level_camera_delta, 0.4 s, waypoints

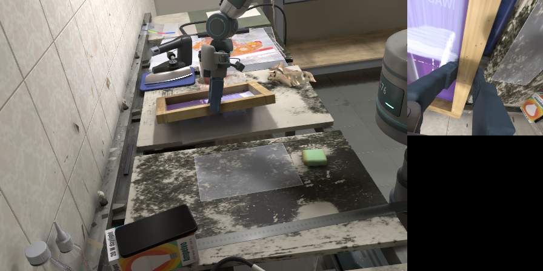R -37 594 1041, -19 96 -20, 12 -18 -98, 33. Camera 689, -7 55 83, 99 12 0

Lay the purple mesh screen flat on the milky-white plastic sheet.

R502560483527500504489
